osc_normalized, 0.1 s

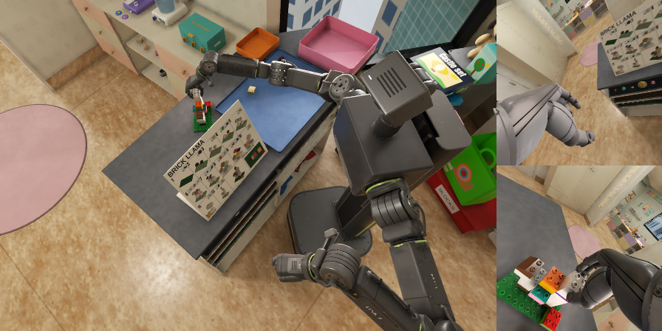R 620 -525 141, 1 0 -100, 100 -5 1, 26, tips 12 18 104, 19 56 105, 5 56 105, -9 36 47, -18 35 42. L 380 301 361, 0 0 -100, -97 26 0, 30, tips 13 -10 104, 12 -69 105, 5 -37 63, -8 -34 55, -17 -32 50. Base. Camera 454 389 1157, -2 -45 -89, -99 15 -6

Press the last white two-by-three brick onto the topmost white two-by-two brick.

[0.001, -0.001, 0.011, 0.000, 0.000, 0.000, 0.69, -0.003, -0.056, 0.012, 0.000, 0.028, 0.006, 0.000, 0.025, 0.006, 0.000, 0.000, 0.000, 0.000, 0.000, 0.000, 0.004, -0.002, -0.001, 0.000, 0.000, 0.000, 0.25, 0.000, 0.000, 0.000, 0.000, 0.000, 0.000, 0.000, 0.000, 0.000, 0.000, 0.000, 0.000, 0.000, 0.000, 0.000, 0.000, 0.000, 0.000]
